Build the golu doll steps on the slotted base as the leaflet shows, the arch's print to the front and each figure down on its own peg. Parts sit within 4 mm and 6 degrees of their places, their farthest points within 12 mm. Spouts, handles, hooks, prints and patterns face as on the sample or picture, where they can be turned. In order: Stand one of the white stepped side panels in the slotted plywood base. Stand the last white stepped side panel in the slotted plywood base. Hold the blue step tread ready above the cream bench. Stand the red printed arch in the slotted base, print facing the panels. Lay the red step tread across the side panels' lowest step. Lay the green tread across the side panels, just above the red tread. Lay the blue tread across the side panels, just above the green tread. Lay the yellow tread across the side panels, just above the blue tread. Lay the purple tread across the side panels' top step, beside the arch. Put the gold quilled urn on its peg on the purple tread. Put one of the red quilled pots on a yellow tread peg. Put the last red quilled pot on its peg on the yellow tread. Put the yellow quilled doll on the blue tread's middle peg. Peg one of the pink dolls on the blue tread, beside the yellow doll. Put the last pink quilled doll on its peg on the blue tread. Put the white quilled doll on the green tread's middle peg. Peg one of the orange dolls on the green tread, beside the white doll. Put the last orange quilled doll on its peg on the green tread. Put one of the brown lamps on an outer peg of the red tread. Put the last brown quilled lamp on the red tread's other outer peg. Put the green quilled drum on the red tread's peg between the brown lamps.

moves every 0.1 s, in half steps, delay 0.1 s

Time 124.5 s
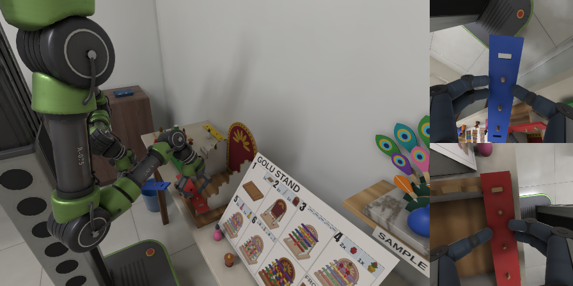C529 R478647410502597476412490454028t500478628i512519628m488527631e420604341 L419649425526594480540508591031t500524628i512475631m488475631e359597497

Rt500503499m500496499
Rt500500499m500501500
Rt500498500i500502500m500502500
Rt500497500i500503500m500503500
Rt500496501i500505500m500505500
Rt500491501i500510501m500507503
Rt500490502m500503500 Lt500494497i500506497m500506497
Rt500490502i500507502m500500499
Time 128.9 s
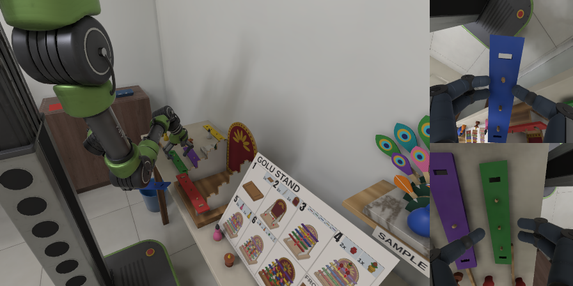C529 R452652481487599493414485451049t500466630i512532631m488532631e434603390 L419649425526594480540508591031t500524629i512475631m488476631e359597497

R502530499
R497540495
R493540494
R493532494
R495520495500500500500
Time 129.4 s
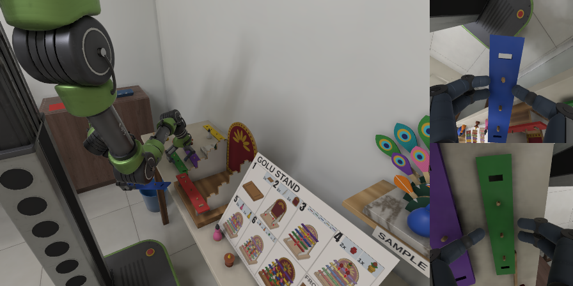C529 R452659481479597489415476453049t500466630i512532631m488532631e436602393 L419649425526594480540508591031t500524629i512475631m488476631e359597497

hold
Rt500500501
Rt500504500i500496499m500496499
Rt500505500i500495499m500495499
Rt500505500
Rt500505500i500495500m500495500
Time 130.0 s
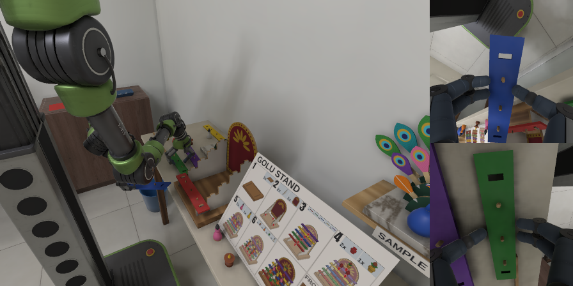C529 R451661481479597489415476453042t500470629i512529631m488530630e436602393 L419649425526594480540508591031t500524629i512475630m488476631e359597497

Rt500505500i500495500m500495500
Rt500499500i500501500m500495500
Rt500501499i500499499m500499499
Rt500504498i500498499m500498499
Rm500499499
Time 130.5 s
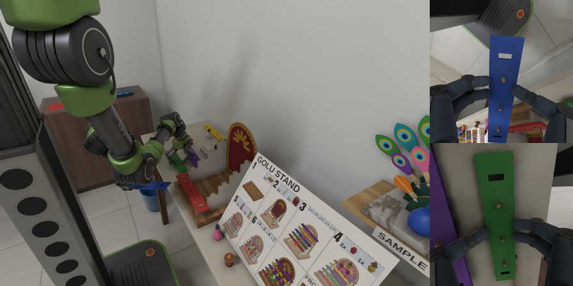C529 R451661480479597488415476453037t500472629i512527630m488526631e436602393 L419649425526594480540508591031t500524629i512475630m488476631e359597497

R501498498
R501496498m500498500
R501494498t500503500i500497500
R500492500i500496499m500497499
R500492500t500504499i500496499m500496499
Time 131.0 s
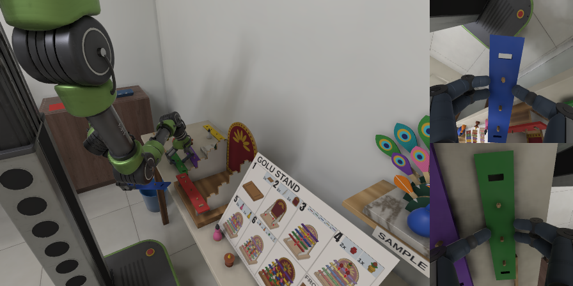C529 R451661480479597488415476453032t500476628i512526630m488526630e436602393 L419649425526594480540508591031t500524629i512475631m488476631e359597497

R500492500t500505498i500495499m500495499
R501494498t500506498
Rt500507497i500495498
Ri500494498m500495498
hold
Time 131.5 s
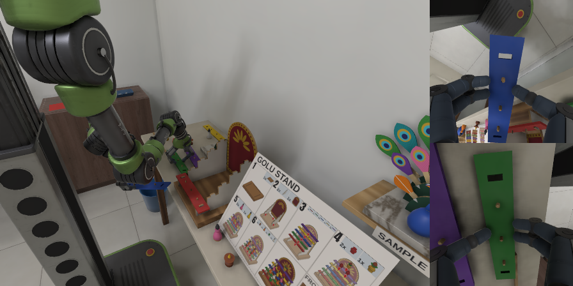C529 R452659481479597488415476453032t500476629i512525631m488525631e436602393 L419649425526594480540508591031t500524629i512475631m488476631e359597497

Lt500493497i500505499
hold
R499490498
R499474498
R499450496
R500426492
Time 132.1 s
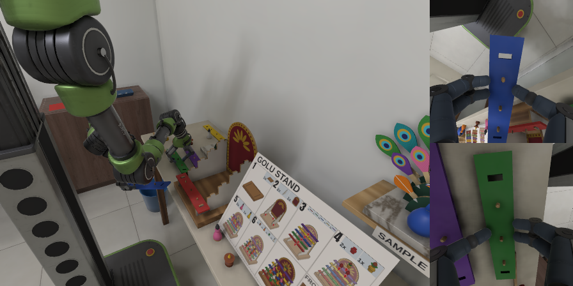C529 R452657481479597489415476453032t500476629i512525631m488525631e436602393 L419649425526594480540508591031t500524629i512475631m488476631e359597497

R507406475502500499500
R516396448503502497500
R528398420503502495500
R536406398504502493500
R542420383505500491500
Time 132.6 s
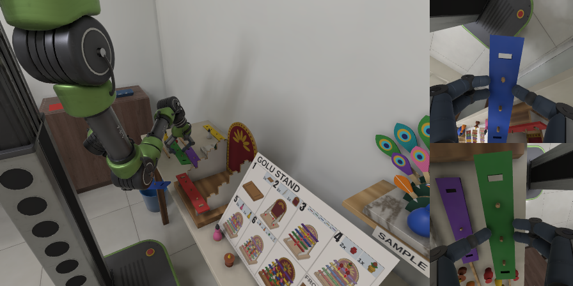C529 R455639473481598491414479453032t500476629i512525631m488525631e436603389 L419649425526594480540508591031t500524629i512475631m488476631e359597497

R546434374505500489500
R551446371506500487500
R554454368506500487500
R558464369506500487500
R562472368506498487500
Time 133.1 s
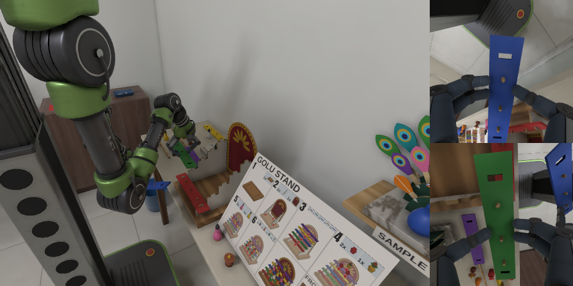C529 R465626448489599496413488453032t500476629i512525631m488525631e434607370 L419649425526594480540508591031t500524629i512475631m488476631e359597497

R566486369506498487500
R570502372506498487500
R567522388505500489500
R563544413503500490500
R550554445502500492500
